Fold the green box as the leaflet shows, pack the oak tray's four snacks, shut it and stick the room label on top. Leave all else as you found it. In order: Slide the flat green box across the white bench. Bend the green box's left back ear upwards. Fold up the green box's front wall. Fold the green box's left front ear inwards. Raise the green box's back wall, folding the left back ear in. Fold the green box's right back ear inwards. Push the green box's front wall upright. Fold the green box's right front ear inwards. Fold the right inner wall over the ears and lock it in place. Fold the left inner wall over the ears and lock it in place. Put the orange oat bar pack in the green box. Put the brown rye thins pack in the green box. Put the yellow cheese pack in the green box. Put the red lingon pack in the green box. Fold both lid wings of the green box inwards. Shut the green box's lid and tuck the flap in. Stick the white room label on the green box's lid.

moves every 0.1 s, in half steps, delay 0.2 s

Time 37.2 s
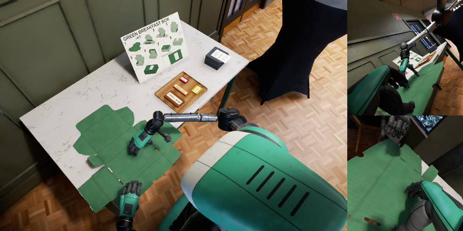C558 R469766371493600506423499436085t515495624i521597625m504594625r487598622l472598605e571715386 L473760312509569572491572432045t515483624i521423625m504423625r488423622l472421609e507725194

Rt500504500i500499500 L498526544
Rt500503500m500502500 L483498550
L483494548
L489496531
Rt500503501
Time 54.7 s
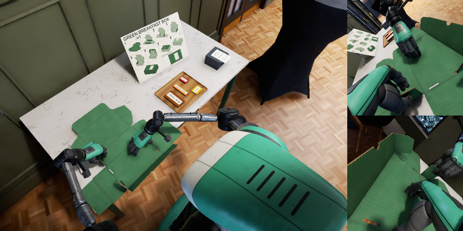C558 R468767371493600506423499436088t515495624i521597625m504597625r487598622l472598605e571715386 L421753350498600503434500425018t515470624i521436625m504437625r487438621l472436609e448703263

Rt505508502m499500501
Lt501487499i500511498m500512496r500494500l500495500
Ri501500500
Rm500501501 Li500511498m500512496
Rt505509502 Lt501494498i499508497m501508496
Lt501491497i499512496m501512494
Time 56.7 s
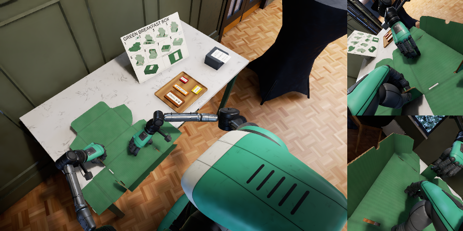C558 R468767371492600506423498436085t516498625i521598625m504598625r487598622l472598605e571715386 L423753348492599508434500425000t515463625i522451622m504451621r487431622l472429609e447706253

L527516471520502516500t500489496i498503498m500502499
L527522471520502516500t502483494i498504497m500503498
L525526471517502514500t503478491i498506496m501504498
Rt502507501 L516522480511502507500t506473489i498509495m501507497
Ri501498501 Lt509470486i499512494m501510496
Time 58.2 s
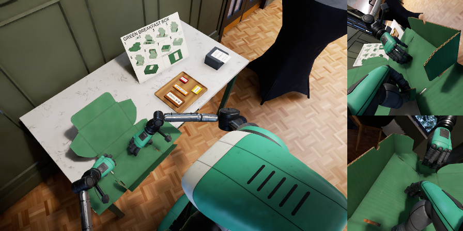C558 R469767371492600506423498436085t515497625i521597626m504597625r487598622l472598605e571716386 L433756339477593530433507426000t513461624i521449623m508449622r487431622l472429609e452713230

L505542489497502492500t504492498i499506496m498506496
Rt502504501i502498500 L501540492497500492500t505489497i498509495m497509495
L497538494t506485496i498511494m497512493
L496528498498500496500t508479493i499513493
Rm500502501 Lt509473490m499511494
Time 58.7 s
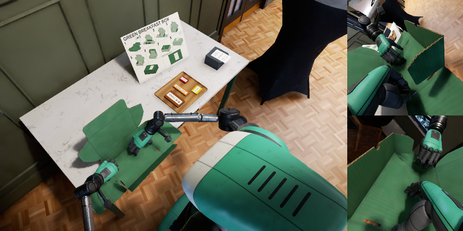C558 R469767371492600506423498436085t515497625i521597625m504597625r487598622l472598605e571716386 L435762336481594530432510427000t513463625i519451621m506450620r487431622l472429609e454714228

Rt502504501 Lt511468486i500512494
Rt501503501
hold
hold
R527506526496506500500
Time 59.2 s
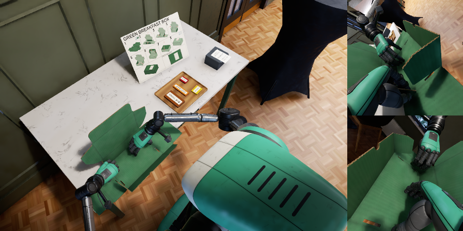C558 R469767371492600506423498436085t515497625i521597625m504597625r487598622l472598605e571716386 L436763335482594530432510427000t514463625i521451622m507450620r487431622l472429609e454715228

R551484553489512507500t501502500i501498501
R572474577483516514500t503497499i499500500
R578472583480518518500t502489498i499501500m500499499e604466516 Lt505492497i500501499
R583478584478520520500t501483498m500498499e603464508 Lt508487495m498512494
R581484589478524520500t500474498i499501500 Lt511482493i501499500
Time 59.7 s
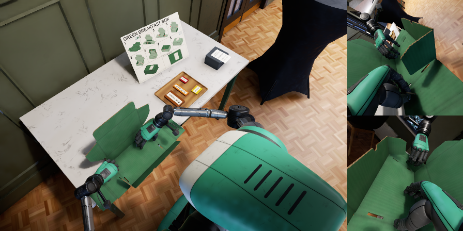C558 R479762382483599497418484444065t517517626i522596626m504599626r487598622l472598605e588712389 L435763337483594531432511428000t511463625i520453621m508445622r487431622l473427609e454715228

R575488587480526518500t499476497 Lt513476490i501498501l499504500
R564494580481526516500t499495499 Lt513471486l500501500
R540498580489530511500t499502500 Lt513469485i499501500
R516502577496536504500
R492504565500538500500
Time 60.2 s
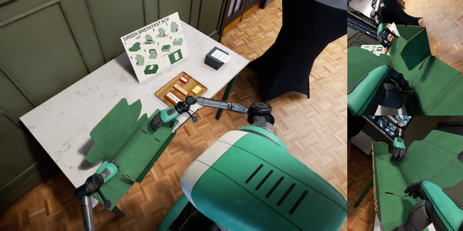C558 R496759402466593487413464467089t516494624i521597626m504597625r487598622l472598605e606706387 L435763336482594530432510427000t514460623i522449622m509445622r487430622l473430609e454715228

R477506552500538498500 Li499507497
R461506534500534498500 Li499511495
R453506513500528500500e477498510 Li499513494
R450506485502516502500
R456510464 Li498513493
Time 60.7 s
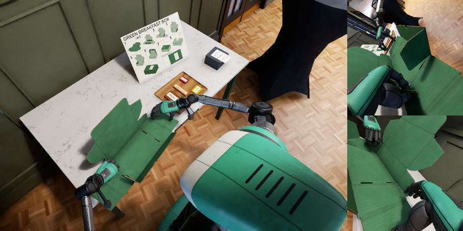C558 R489760414464593497407464494086t516496624i521597626m504597625r487598622l472598605e604705388 L435763336482594530432510427000t515460624i521449623m509445622r487430622l473430609e454715228

R473516467502496500500 Li497514492
R490518483500488498500
R499516492500478498500t500501501
R501514488500468500500t500502501
R503514486500464502500l500503499
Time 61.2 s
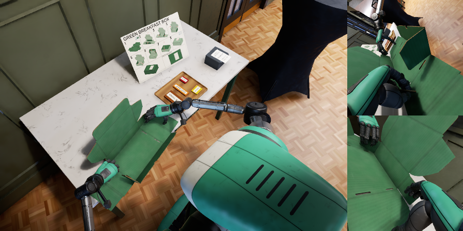C558 R484761409465594496407465490087t516496624i521597626m504597625r487598622l472598605e599708388 L435763336482594530432510427000t515460624i524451622m509445622r487430622l473429609e454715228

R503514486498462502500l500501500
R503514488498462502500t499500500
R505514487498462504500t498500500
R507514487498462504500
R507514487496462504500
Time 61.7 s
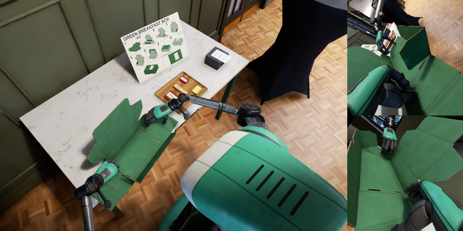C558 R484762405469594486414466462085t516497625i521597626m504597625r487598622l472599605e592711388 L435764336482594530432510427000t515460624i524451622m509445622r487430622l473429609e454715228

R507514487496462502500
R507514487498462502500t497498499
R507514489498462502500
R511510487498466502500t497497499
R518498474500488498500
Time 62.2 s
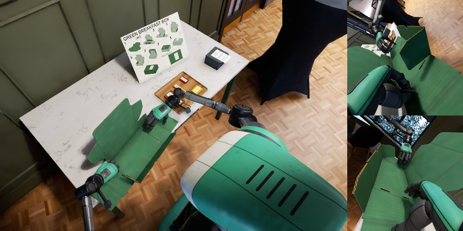C558 R486762402475594477430466437084t516498625i521597626m504597625r487598622l472599605e582712389 L435764336482594530432510427000t515460624i524451622m509445622r487430622l473429609e454715228

R522486458504510496500e567484504
R515482450504522498500t501497500
R503488453502520500500t502500500
R494498458500518500500
R490500459502518500500
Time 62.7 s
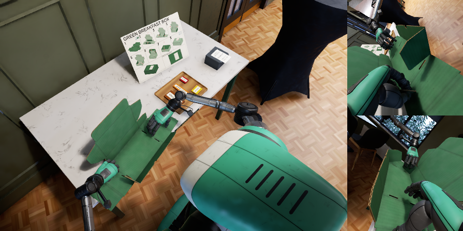C558 R490760393477595481426470440088t513494624i521597626m504597625r487598622l472599605e592709389 L435764336482594530432510427000t515460624i524451622m509445622r487430622l473429609e454715228

R481504454504520504500t501501500
R473506450507520507500
R466506457509514509500 L498512498
R465504467509506507500 L498516498
R466502483509500505500 L498520498
